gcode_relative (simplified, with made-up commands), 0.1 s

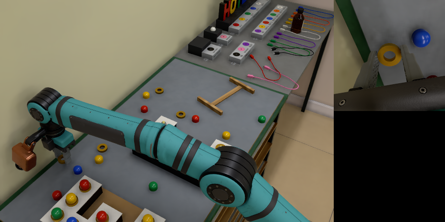R 1062 211 53, 0 0 -100, -100 -5 0, 35. Camera 309 613 927, 46 -59 -66, -80 -60 -2

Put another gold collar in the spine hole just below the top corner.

G91 G1 X-15.5 Y-13.9 Z8.5 A0.0 B0.0 C-2.0 S22.0
